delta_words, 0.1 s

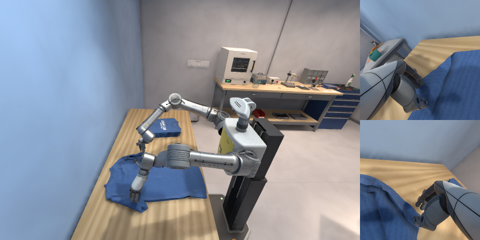R -245 912 1038, 0 100 0, -53 0 85, 23, tips 15 31 134, 25 70 135, 7 71 135, -11 71 132. L -199 910 627, 0 100 0, 36 0 93, 33, tips 14 -26 134, 24 -75 135, 7 -76 135, -11 -76 131. Base. Camera 963, 4 50 86, 100 -7 0

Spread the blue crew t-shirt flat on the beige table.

R right 1 down 10t500500500i500500500m500500499r500501500 L down 11t500500500i500500500m500500500 B500500500
